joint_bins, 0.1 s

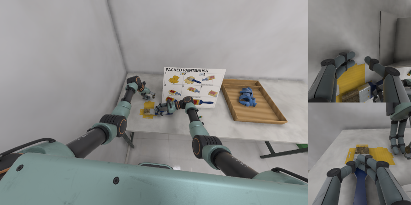R joints 28 -6 49 61 -87 -13, 524 30 39, -10 91 -41, 99 11 0, 0, tips 0 -6 145, 12 2 146, -12 2 146. L joints 37 -5 53 21 -78 90, 649 87 30, 18 -43 -88, -5 -90 43, 22, tips 0 20 146, 12 -18 147, -12 -19 147. Torso joints 753. Base. Camera 127 8 704, 58 6 -82, 10 -99 0

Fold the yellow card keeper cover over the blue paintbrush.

129 128 125 128 129 126 0 128 128 128 128 128 128 128 128 128 129 128 125 128 130 127 44 128 128 128 128 128 128 128 128 128 128 128 128 128
